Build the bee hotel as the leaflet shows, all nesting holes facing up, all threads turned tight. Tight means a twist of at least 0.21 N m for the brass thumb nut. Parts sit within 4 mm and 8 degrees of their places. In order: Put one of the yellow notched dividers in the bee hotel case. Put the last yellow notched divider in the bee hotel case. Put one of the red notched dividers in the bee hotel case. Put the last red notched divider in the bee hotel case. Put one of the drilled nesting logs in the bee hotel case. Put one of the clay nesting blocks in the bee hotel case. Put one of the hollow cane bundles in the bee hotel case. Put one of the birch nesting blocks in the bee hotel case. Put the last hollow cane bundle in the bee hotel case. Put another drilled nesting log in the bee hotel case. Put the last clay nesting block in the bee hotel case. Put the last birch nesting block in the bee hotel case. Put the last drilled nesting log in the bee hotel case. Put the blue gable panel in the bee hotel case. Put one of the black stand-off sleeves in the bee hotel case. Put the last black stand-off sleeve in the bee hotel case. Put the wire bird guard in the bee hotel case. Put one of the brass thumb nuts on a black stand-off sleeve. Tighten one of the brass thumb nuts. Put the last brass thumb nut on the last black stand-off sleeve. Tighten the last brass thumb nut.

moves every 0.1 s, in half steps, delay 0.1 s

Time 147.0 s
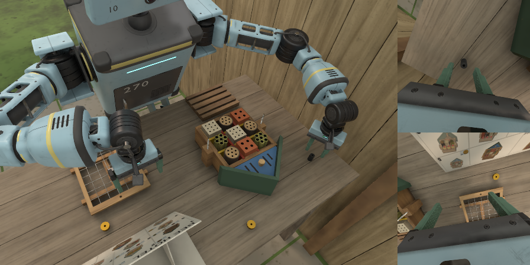C551 R463666340500600500415500448110e387612330 L615701392498600500417499555047e588633463

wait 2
L499518502
L501538503499500497500
L501544503
L500538500
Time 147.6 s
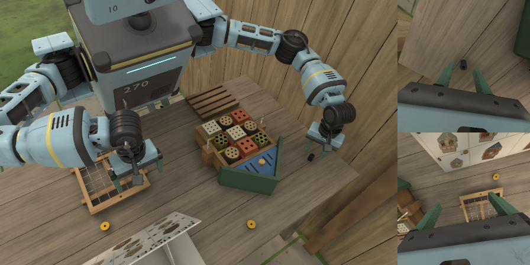C551 R463666340500600500415500448110e387612330 L614705392499600500417499555047e588634463

L500522500
hold
hold
L500500500500498500464
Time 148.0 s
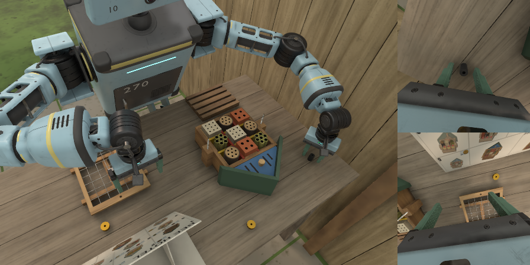C551 R463666340500600500415500448110e387612330 L615710393500600500417500555047e587637462

hold
hold
hold
hold
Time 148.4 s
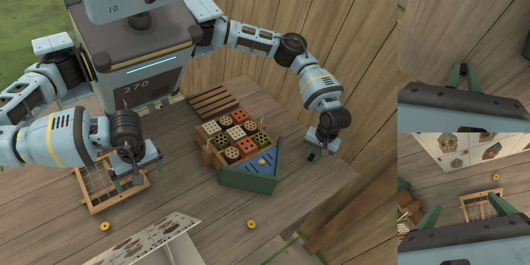C551 R463666340500600500415500448110e387612330 L615710393500600500416500555016e587637462

hold
hold
L500500500500500500494
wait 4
L500476500500504500500
L500452500500508500500
L500430500500514500500
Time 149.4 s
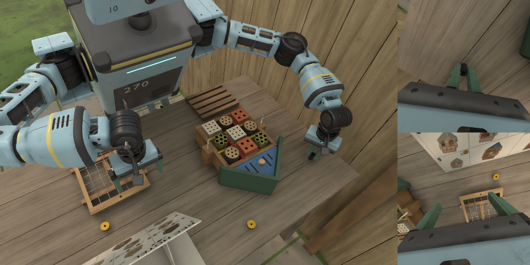C551 R463666340500600500415500448110e387612330 L615706392500600500417500556016e588636463

L500420500500520500500e505462508
L500414500500524500500
L499412502502526501500
L499414502502524501500
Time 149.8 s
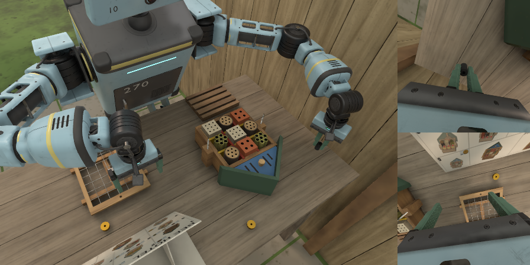C551 R463666340500600500415500448110e387612330 L615689392500600499427500569016e589629465

L500420500500522500500
L500436500500518500500
L500454500501512498500
L500476500501506498500
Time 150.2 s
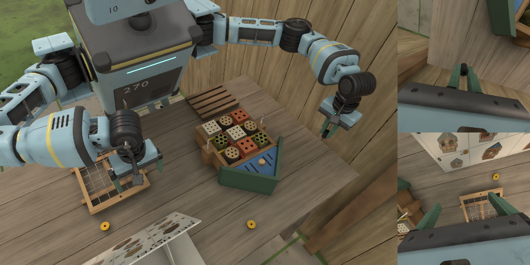C551 R463666340500600500415500448110e387612330 L614673393499600500439500579016e589623465

L500492500500502500500
hold
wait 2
B499500500
B493497498
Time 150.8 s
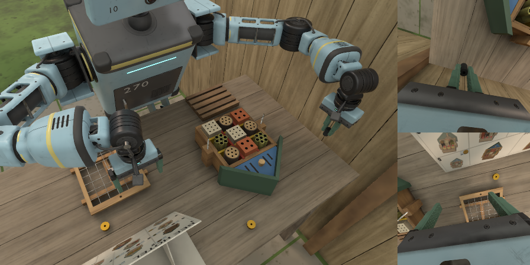C551 R463666340500600500415500448110e387612330 L614671393500600500440500580016e588622465

B482492495
L496496502 B469487491
B458483488
B449480486
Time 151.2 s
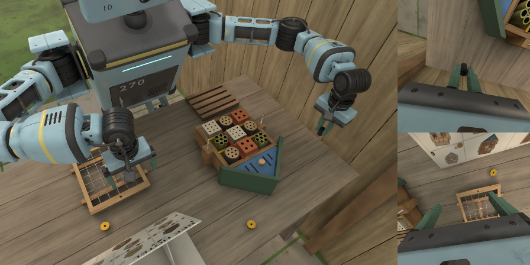C551 R459666342500600500414500449110e379612335 L610672394499600500441499581016e582622467

B445479485
B443478484
B446479484
B451480486
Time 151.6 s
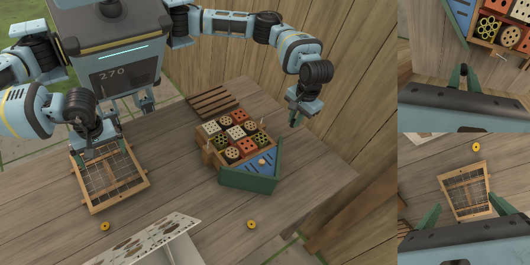C551 R430666359500600500412500453110e353612354 L584671403500600500445500584016e562622476

B459483488
B469488491
B482493495
hold
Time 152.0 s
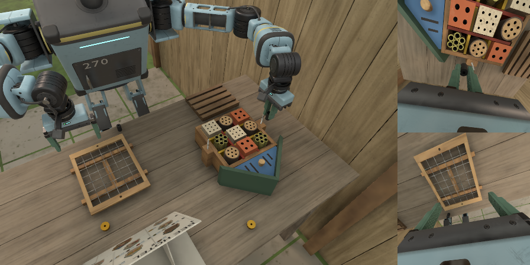C551 R410665372501600500410500456110e333612369 L565670410500600500448500586016e547622484

hold
hold
hold
hold
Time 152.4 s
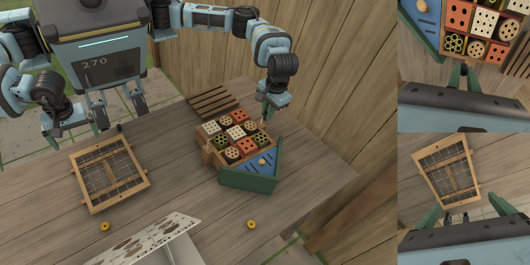C551 R409666372500600500410500457110e332612370 L565671410499600500448500586016e546622484

hold
hold
L502502511
L503500525
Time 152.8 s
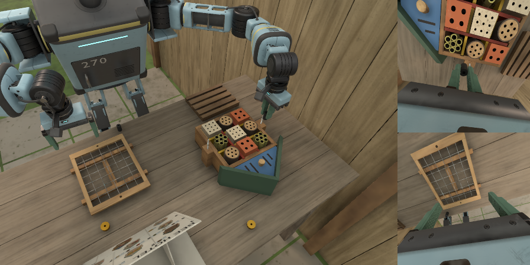C551 R409666372500600500410500457110e332612370 L565671410500600500448500586016e546622484

L502498530499500502500
L502500523
L502502515
L501500513502500501500
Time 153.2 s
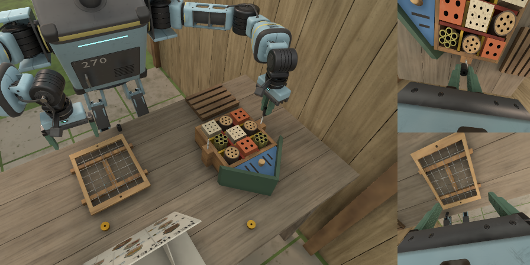C551 R409666373500600500410500457110e331612370 L565671415499600499448500586016e547623490

L501500513
L501500510
hold
L499500502
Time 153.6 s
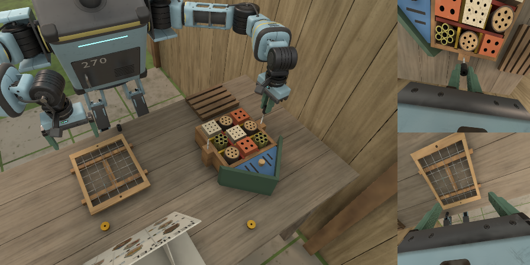C551 R409666372500600500410500457110e332612370 L565671418499600500448499586016e547623492

hold
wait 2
L502504501
L502506501
L502508501
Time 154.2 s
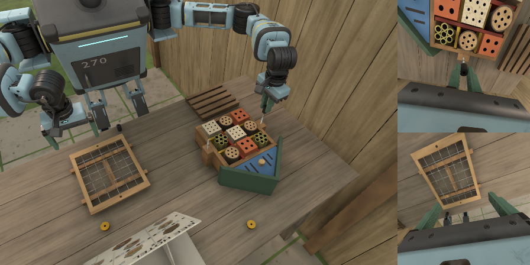C551 R409666372500600500410500457110e332612370 L565671418499600500449499586016e547623492

L499508502499500497500
L499510502
L500512500
L500512500
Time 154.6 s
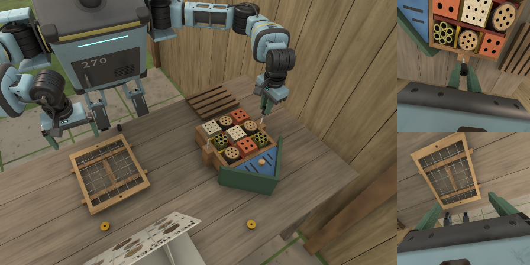C551 R409666372500600500410500457110e332612370 L565673419500600500448500586016e548624493

L500510500
L500508500
hold
hold
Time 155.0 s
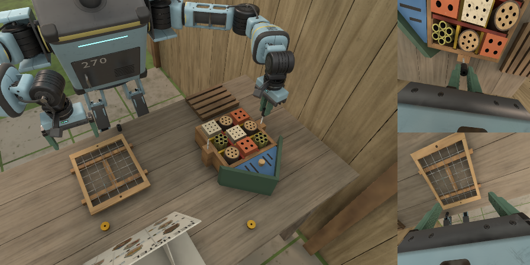C551 R409666372500600500410500457110e332612370 L565675418500600500448500586016e548624493

hold
L500516500
L500536500
L500546500
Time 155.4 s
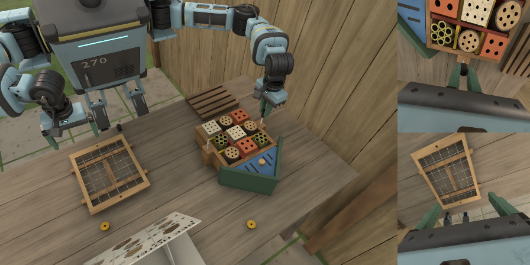C551 R409666372500600500410500457110e332612370 L565678418500600500448500586016e548625493

L500544500
L500534500
L500524500
L500512500
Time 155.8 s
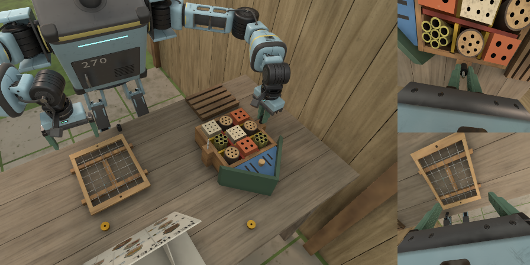C551 R409666372500600500410500457110e332612370 L565686418500600500448500586016e548628493

hold
hold
L498500499500500500514
hold
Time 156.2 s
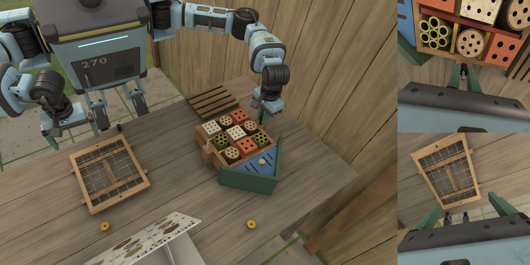C551 R409666372500600500410500457110e332612370 L565687419500600500448500586016e548629493

L500500500
hold
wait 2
L500474500e500484500
L500446500
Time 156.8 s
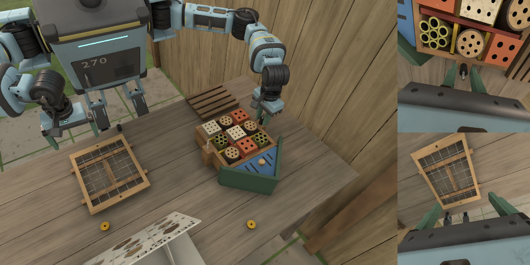C551 R409666372500600500410500457110e332612370 L565687418500600500448500586030e548629493

L497430501500502500500
L491436504502506501500
L461452502500518500500
L428476502500530500503
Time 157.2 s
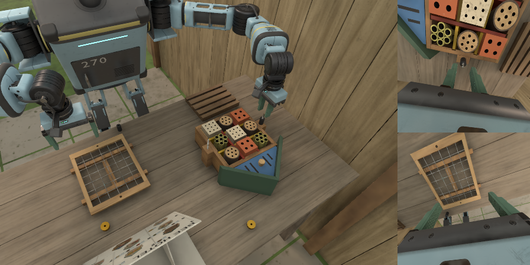C551 R409666372500600500410500457110e332612370 L565676419500600500449500586030e548624493

L405498504500534500500
L395512505500534500500e501498506
L392520505502534501500
L391520504502534501500
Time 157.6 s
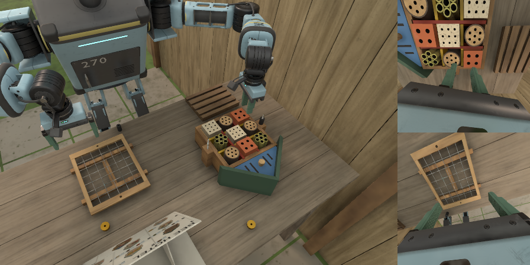C551 R409666372500600500410500457110e332612370 L545672419500600500472500596033e548623496

L391520504499534502500
L391520504499534502503
L391520504502534501500e495504466
L394520504502532501500e492500457
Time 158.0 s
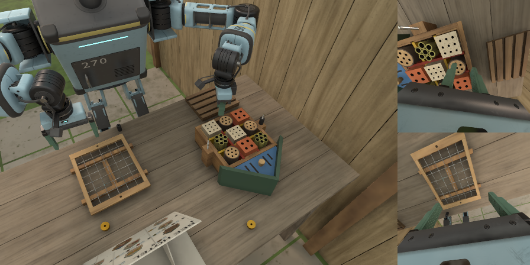C551 R409666373500600500410500457110e332612370 L521677421500600500498500600036e548625493

L394520504500532500500e489502450
L392520505500534500503e486506444
L392520505502534501500e479508432
L392520503501532503500e473508426
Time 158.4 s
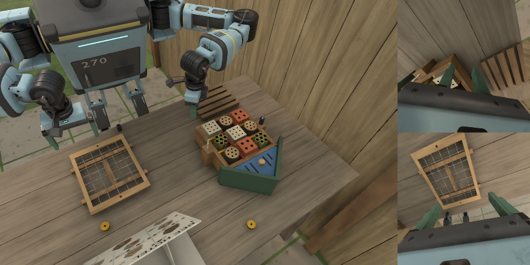C551 R409666372500600500410500457110e332612370 L497681422500600500524500597039e545626482

L392520503499534502500
L392520505500534500500
L392518505500532500500
L391520504500532500503
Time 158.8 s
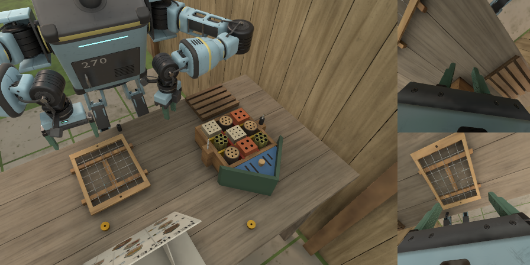C551 R409666372500600500410500457110e332612370 L474685423500600500547500588039e538628464

L392520503500534500500e436510415
L394520504502534501505e426510418
L394520504500534500500e419514423
L392522505499534502500e412516430
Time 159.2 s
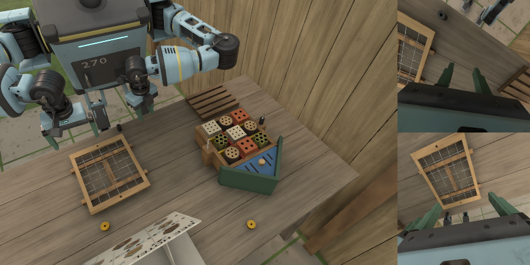C551 R409666372500600500410500457110e332612370 L450689424500600501568499573044e523631445

L395526505499534502500
L405532504500534500500
L432538502500528500500
L461538502500522500500
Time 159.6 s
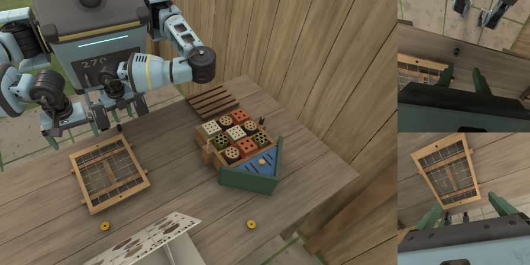C551 R409666372500600500410500457110e332612370 L427695425500600501585499553044e503635432

L486524500
L496508500
L500500500499500502500
hold
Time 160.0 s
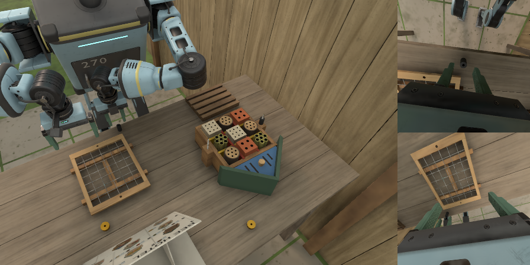C551 R409666372500600500410500457110e332612370 L422701425501600501590499544044e498638429

L500502500
L500518500
L500534500501500503500
L500540500
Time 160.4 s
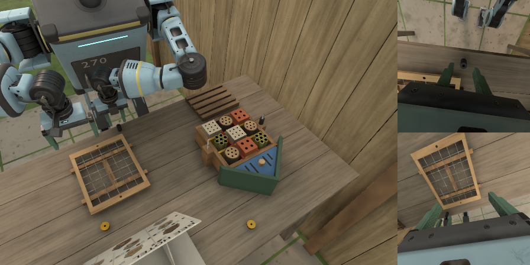C551 R409666372500600500410500457110e331612370 L422702425500600500590500544044e498639430

L501534498
L500520500
hold
hold
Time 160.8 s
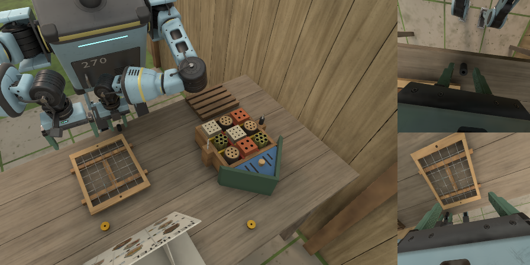C551 R409666372500600500410500457110e331612370 L422709425499600501590501544044e498643431

L500500500500500500467
hold
hold
hold
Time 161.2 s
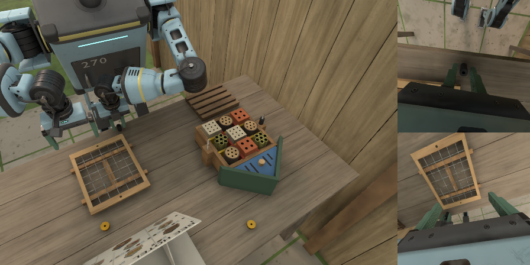C551 R409666372500600500410500457110e331612370 L422709425499600500590501544022e498643431

hold
hold
L500500500500500500493
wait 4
L507472497500494500500
L517446492500486500500
L545440481500476500500
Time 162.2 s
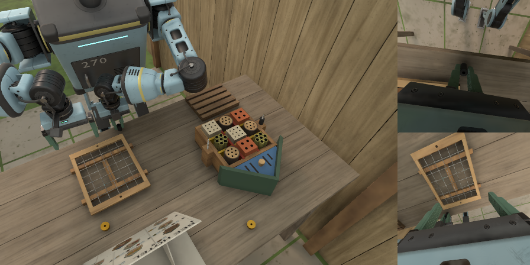C551 R409666372500600500410500457110e332612370 L422707425499600501589501546017e499642431

L573448470500468500500
L590456462500466500500
L596462461500466500500
L596466461501468498500e563472547
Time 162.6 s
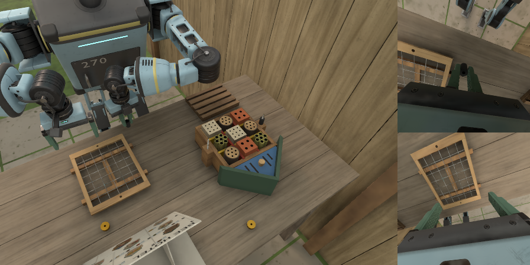C551 R409666372500600500410500457110e331612370 L436695419499600500577501564017e512635437

L595468458501468498500e558470546
L597470459500468500500e553474547
L596468461500468500500
L597466459499468497500
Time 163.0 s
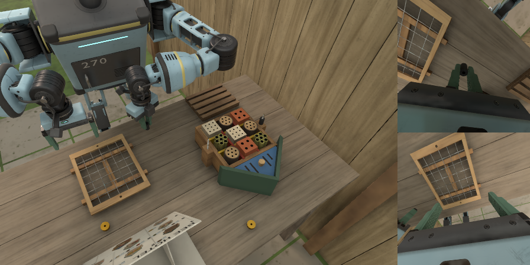C551 R409666372500600500410500457110e331612370 L457688410499600500559500581017e525630447

L595468458499468497500
L595468458500466500500
L596468461500466500500
L596470461500468500500
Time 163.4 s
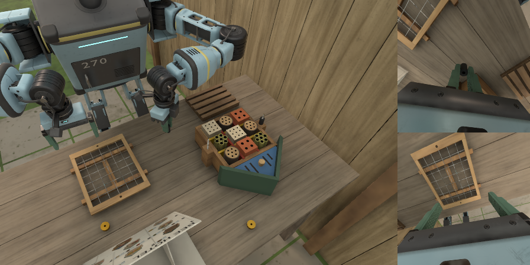C551 R409666372500600500410500457110e331612370 L479681401499600500537500593017e532626456

L597468459498468499500e512482519
L594468460499468497500e505478510
L590468462501470498500e501480506
L574476469500476500500
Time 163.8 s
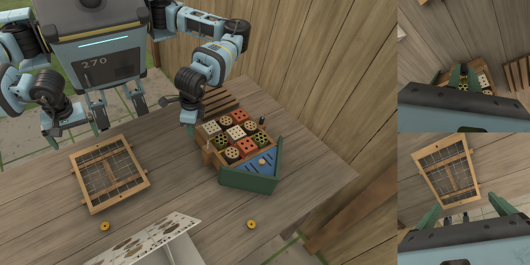C551 R409665372500600500410500457110e331612370 L500674392499600500513500599017e535622460

L555482476498482499500
L529492488499490497500
hold
L500500500500500500500
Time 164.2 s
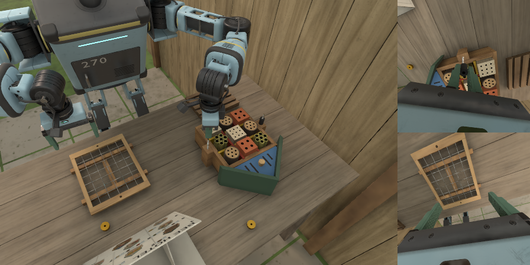C551 R409666372500600500410500457110e332612370 L512670387500600500499500600017e535621460

hold
hold
L498504499
L498510499
